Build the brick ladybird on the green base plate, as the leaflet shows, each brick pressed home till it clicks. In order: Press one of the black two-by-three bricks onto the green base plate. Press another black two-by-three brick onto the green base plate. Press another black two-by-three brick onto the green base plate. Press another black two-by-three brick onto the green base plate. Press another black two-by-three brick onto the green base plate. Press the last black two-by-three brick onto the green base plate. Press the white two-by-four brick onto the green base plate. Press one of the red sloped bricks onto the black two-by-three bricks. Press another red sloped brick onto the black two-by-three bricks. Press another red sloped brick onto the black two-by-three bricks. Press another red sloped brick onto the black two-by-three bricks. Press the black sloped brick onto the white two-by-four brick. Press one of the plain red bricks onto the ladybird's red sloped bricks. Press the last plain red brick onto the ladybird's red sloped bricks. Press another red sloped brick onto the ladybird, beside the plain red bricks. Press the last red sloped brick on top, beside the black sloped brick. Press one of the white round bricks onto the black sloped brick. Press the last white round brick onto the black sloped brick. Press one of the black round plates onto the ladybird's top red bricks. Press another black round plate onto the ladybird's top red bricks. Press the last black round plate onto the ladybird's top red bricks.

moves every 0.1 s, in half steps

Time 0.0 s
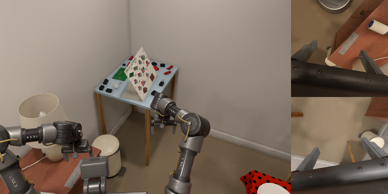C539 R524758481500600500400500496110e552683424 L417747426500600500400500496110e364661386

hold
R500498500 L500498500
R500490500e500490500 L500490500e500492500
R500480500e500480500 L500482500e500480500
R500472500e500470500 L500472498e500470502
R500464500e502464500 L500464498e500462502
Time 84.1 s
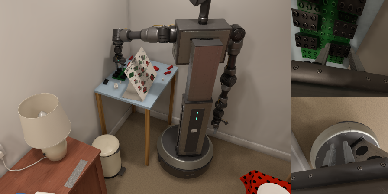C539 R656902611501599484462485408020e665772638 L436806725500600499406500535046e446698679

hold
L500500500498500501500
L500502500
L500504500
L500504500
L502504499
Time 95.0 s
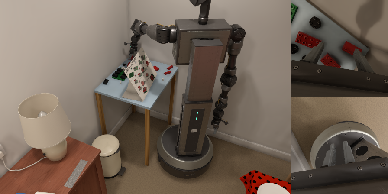C539 R656902611501599484462485408020e665772638 L459799777470595510513494599077e482697719

L522496587507566518500e530520511
L512498548505536509500e513514502
hold
L500500503
hold
hold
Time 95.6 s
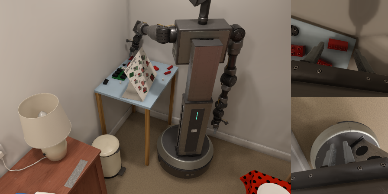C539 R656902611501599484462486408020e665772638 L461798785468593520535493593077e487700720

L498532501500498500500
L496560501500494500500
L498562501
L500536503501498502475
L500516500
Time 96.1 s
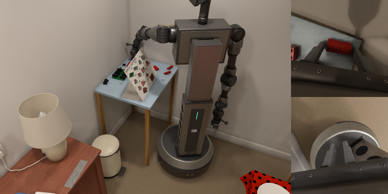C539 R656902611501599484462485409020e665772638 L461809786467593519533493594077e497712721

hold
hold
hold
L501500502
L501498502
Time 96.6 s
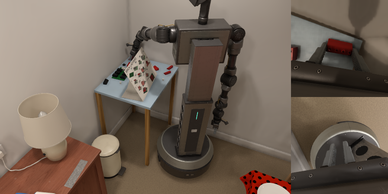C539 R656902611501599484462485408020e665772638 L461809786467592519533492594063e498713721

L502486499
L499470496
L492454481
L486448462
L473462428
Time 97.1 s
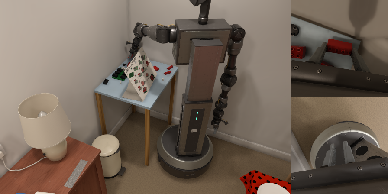C539 R656902611501599484462485408020e665772638 L460801782466592519533492594063e484701718

L465484401499500498500
L459498385e394464422
L459498385e408468420
Re501500502 L459500385497500500500e420476419
L458500383e425482412
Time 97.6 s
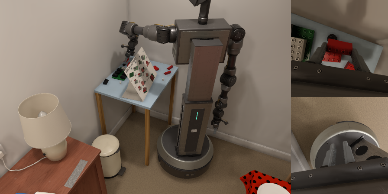C539 R656901611501599484462485409020e665772638 L450799755467592519533493594063e458692699

L460502382497502500500e431488407
Re503500503 L461502383e436494397
L458502383
L458500386
L459500385
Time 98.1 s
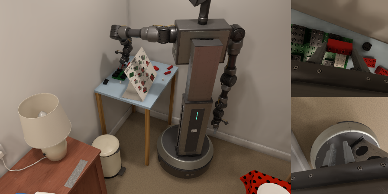C539 R656902611501599484462486408020e665772638 L439799725467593518534494594063e442690673

L463500389
L469506411
L477512436
L488510468
L497504490
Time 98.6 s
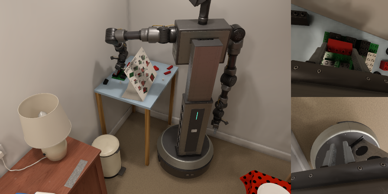C539 R656902611501599484462486408020e665772638 L432800705467593518534494594063e437688655

hold
hold
hold
L498502501500502500500
L498502504500504500500
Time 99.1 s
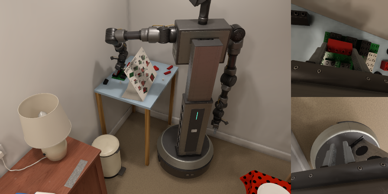C539 R656902611501599484462485408020e665772638 L432800705467593518534494594063e437688655

L500502503
L500502503
L500504500
L500504500
L500504500
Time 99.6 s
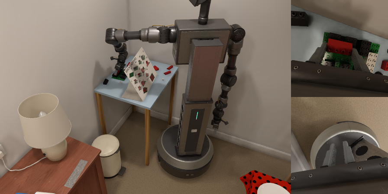C539 R656902611501599484462485408020e665772638 L432801706467593519535494593063e437688656

L500506500
L500510500
L500514500
L498520501
L497526500
